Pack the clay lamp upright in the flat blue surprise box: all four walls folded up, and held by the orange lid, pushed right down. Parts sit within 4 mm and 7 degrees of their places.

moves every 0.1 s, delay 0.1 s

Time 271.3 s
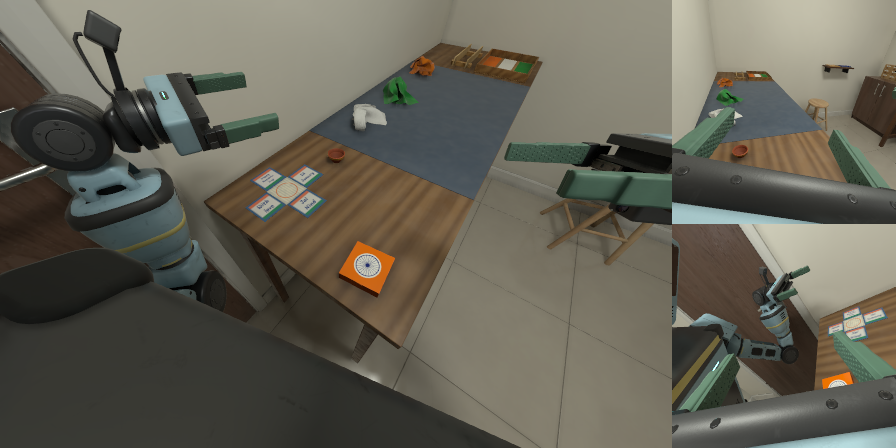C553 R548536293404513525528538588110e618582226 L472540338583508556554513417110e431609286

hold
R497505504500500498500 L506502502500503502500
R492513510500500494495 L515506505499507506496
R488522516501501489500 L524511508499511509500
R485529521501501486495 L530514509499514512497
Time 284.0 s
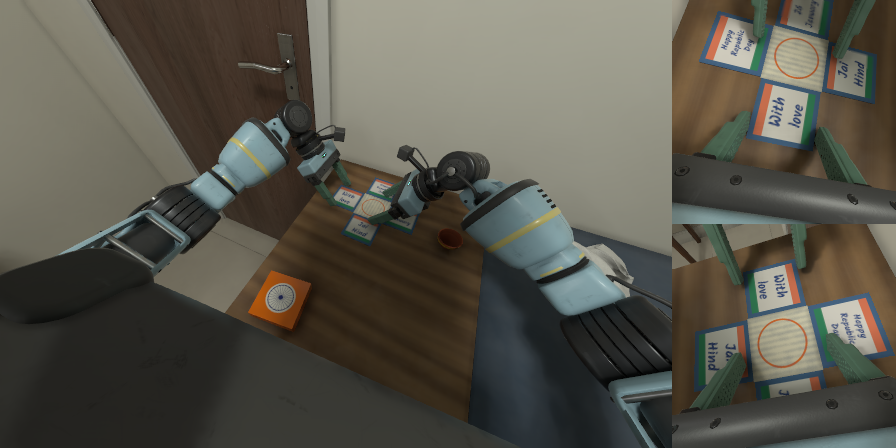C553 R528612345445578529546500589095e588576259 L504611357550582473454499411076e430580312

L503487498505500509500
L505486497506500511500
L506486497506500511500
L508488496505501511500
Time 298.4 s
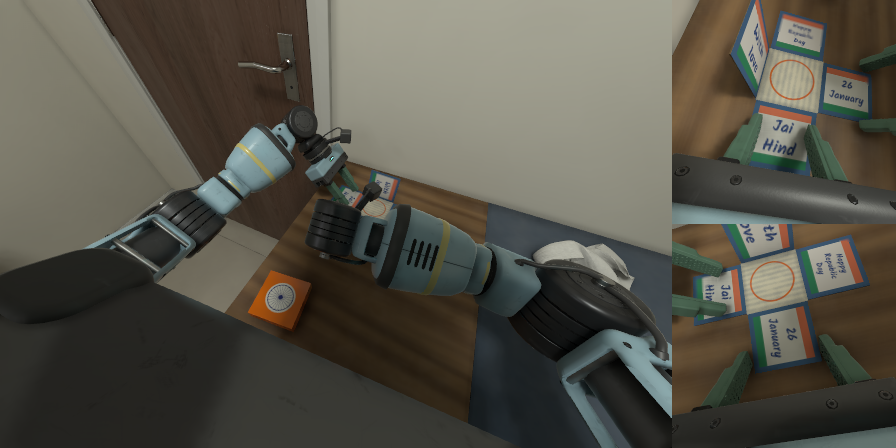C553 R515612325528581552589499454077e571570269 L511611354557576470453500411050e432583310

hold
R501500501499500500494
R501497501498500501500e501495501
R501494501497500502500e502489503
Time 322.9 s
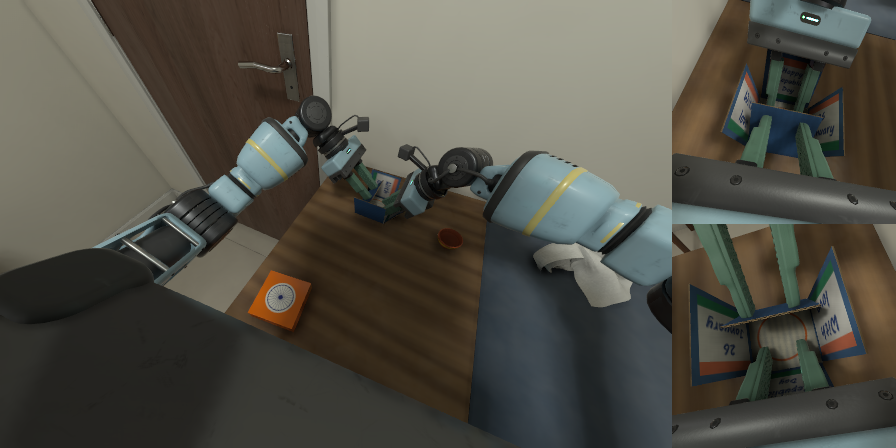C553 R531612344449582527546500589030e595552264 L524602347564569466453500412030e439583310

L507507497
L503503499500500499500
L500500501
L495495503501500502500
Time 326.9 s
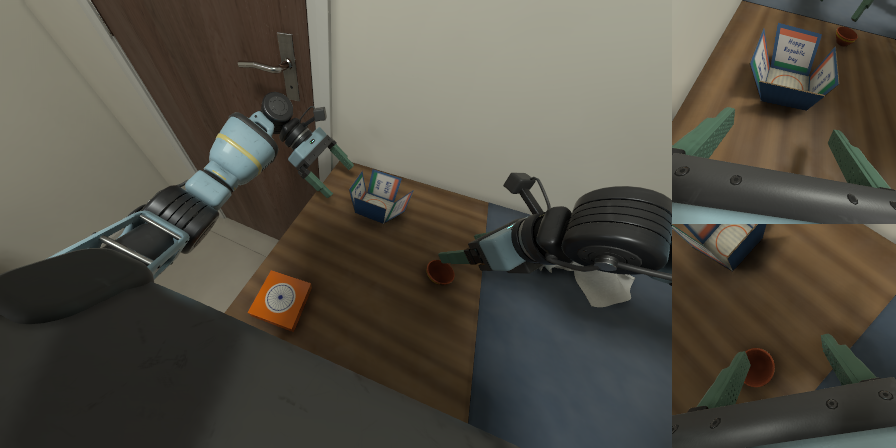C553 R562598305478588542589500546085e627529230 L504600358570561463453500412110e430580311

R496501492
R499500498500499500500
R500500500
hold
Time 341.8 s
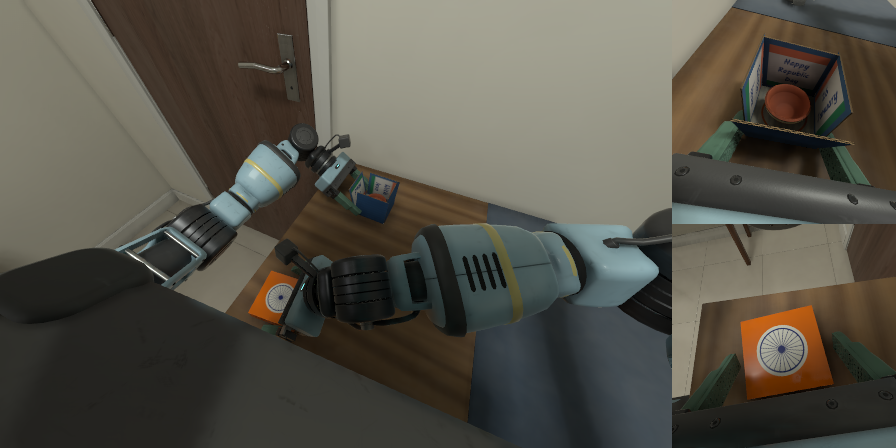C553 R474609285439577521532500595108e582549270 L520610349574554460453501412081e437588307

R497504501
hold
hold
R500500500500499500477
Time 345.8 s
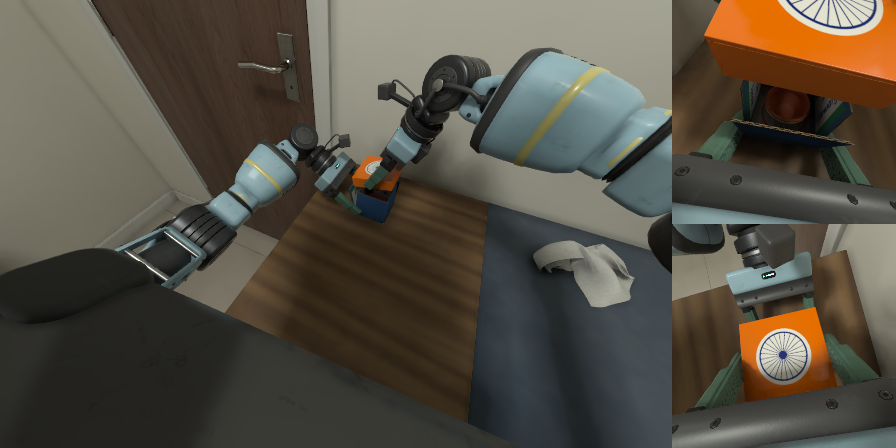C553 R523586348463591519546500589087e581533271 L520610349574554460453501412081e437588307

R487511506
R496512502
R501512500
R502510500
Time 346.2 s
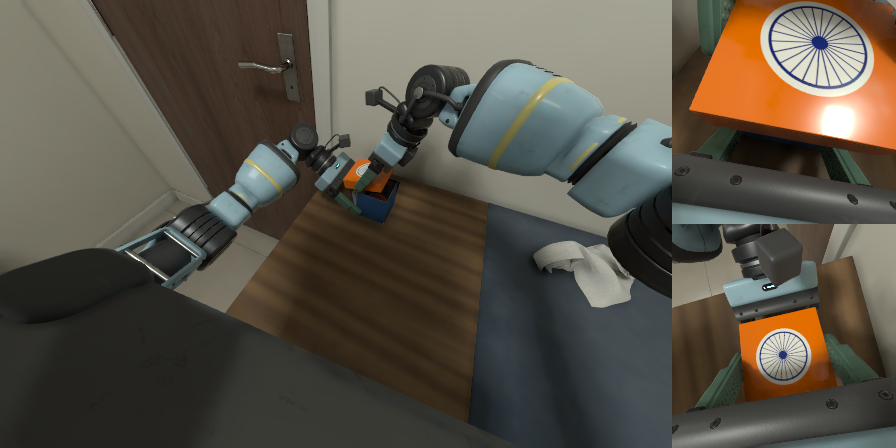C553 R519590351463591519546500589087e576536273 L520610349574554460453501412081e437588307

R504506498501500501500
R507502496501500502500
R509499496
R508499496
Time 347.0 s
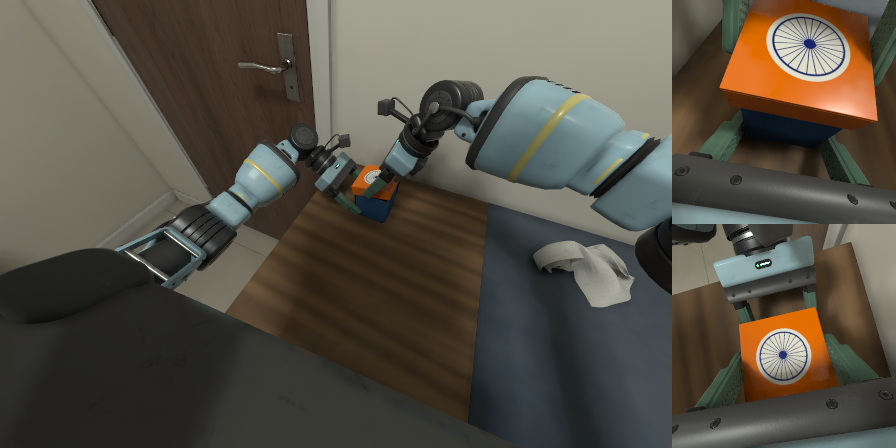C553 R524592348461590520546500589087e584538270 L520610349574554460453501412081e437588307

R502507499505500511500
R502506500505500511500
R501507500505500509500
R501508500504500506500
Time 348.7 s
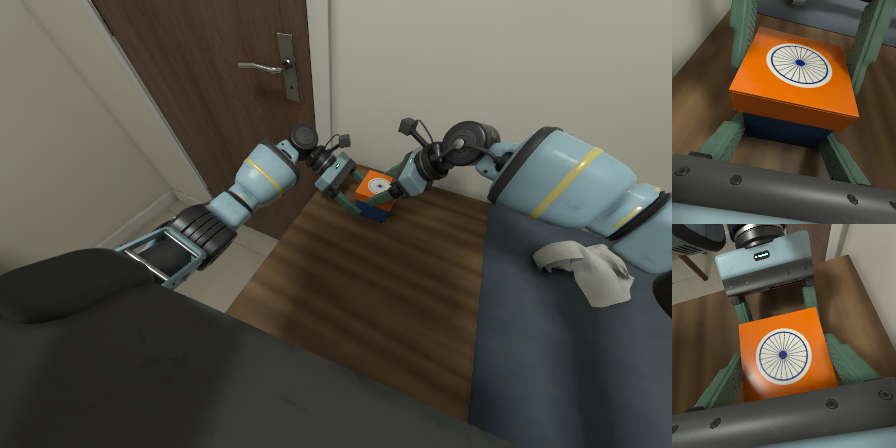C553 R525598347443577530546500589102e595549265 L520610349574554461453501412094e437588307

hold
R501498499 L498499501500500501500
R505495497 L494495503
R510489495 L488491506501500502500
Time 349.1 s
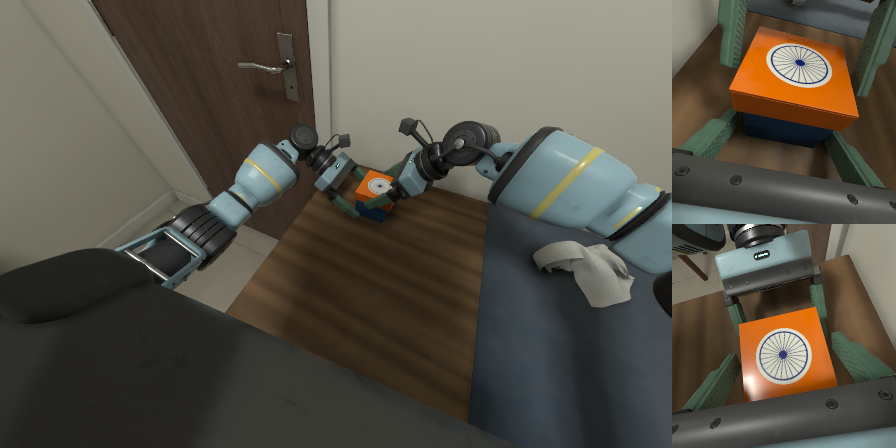C553 R526598347443577530546500589106e595548264 L520610349574555460453500412102e437588307

R515483492 L482487509502500503500
R520478490 L477482512502500504500
R526474487 L472479515502500505500
R528474486 L471479516504500507500
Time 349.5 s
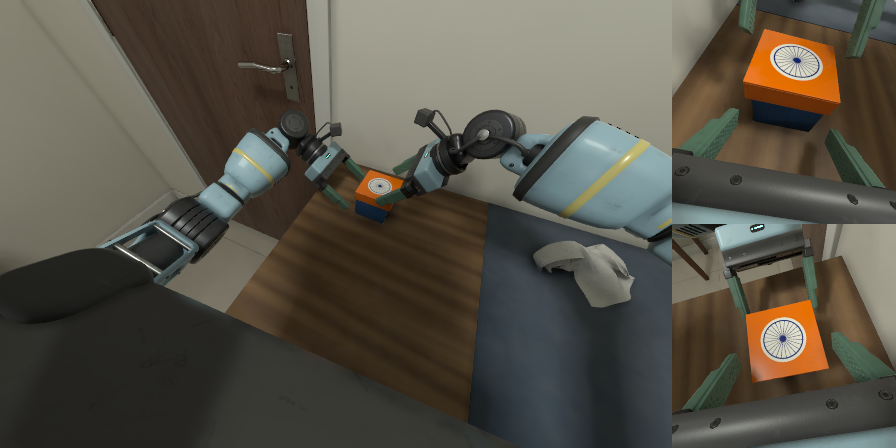C553 R532591344443577530546500589106e601545261 L513604353571559462453500412102e433584309

R526477487 L474481514506500512500
R521481489 L478484512507500514500
R517486491 L483488509506500512500
R512490494 L488492506504500508500
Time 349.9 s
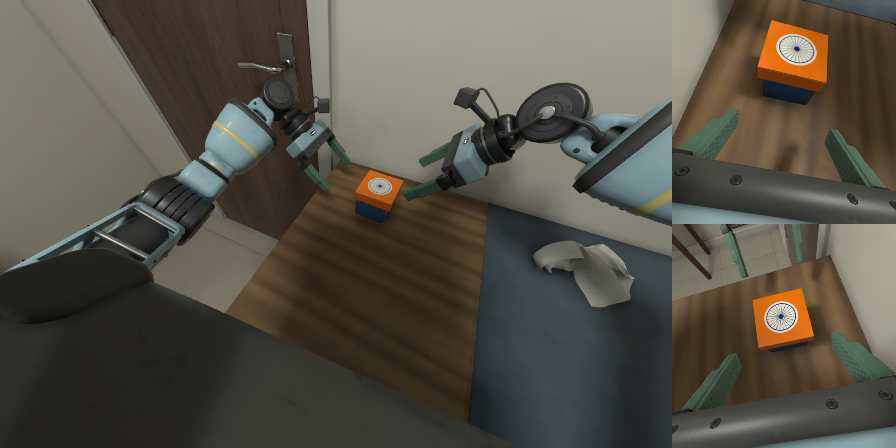C553 R543581338443577530547500589106e610540254 L501596359561572467453500412102e428576314

R505496497 L494497503502500504500
L498499501
hold
hold
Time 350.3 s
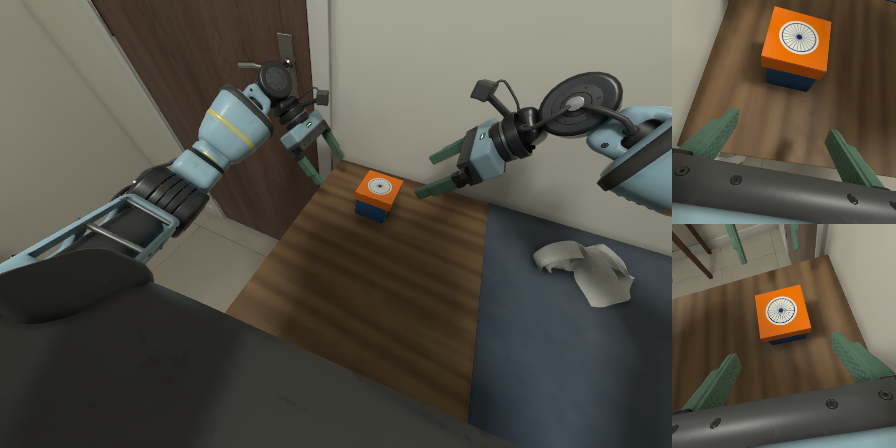C553 R546578337443576530546500589106e612539252 L498594361555578470453500412102e427573315

R500500500
hold
hold
hold
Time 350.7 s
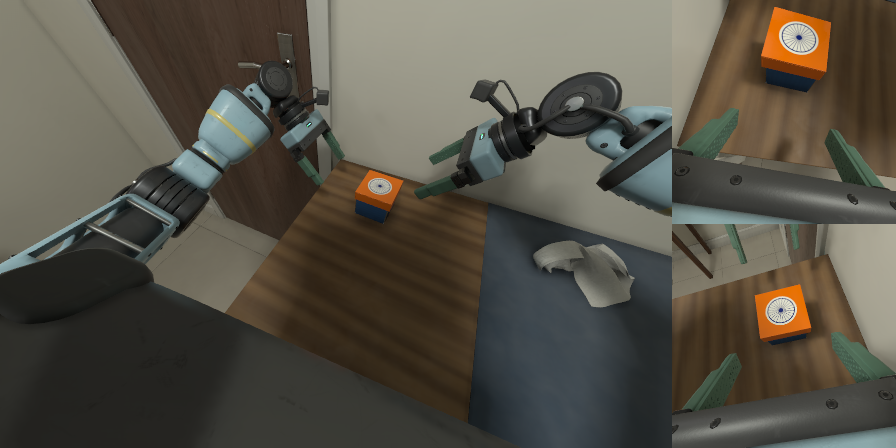C553 R546578337443577530546500589106e612539252 L498594361555578470453500412102e427573315

hold
hold
hold
hold
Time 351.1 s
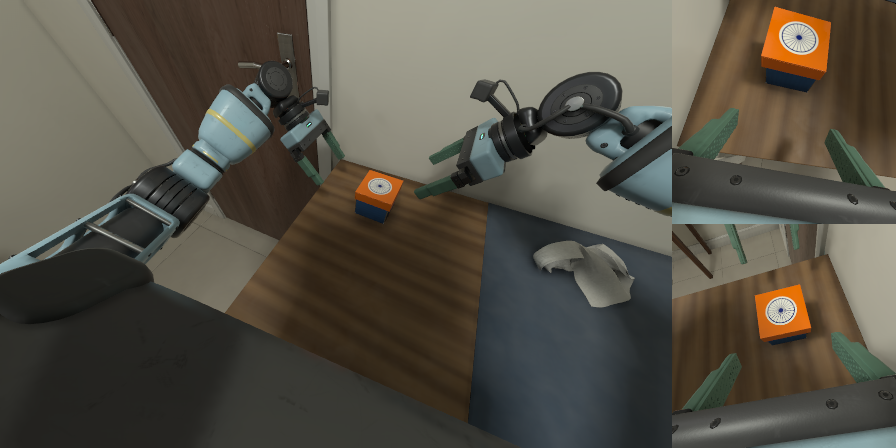C553 R546578337443577530546500589106e612539252 L498594361555578470453500412102e427573315

done
